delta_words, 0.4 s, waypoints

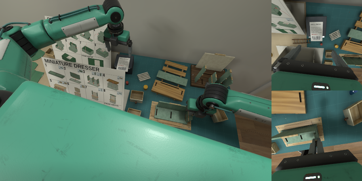R 286 617 192, 1 100 0, 98 -1 -21, 5. L -87 492 494, 0 100 0, 95 0 -32, 110. Base. Camera 724, 0 89 47, 100 0 0

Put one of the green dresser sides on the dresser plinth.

R down 9 close 5 L right 0
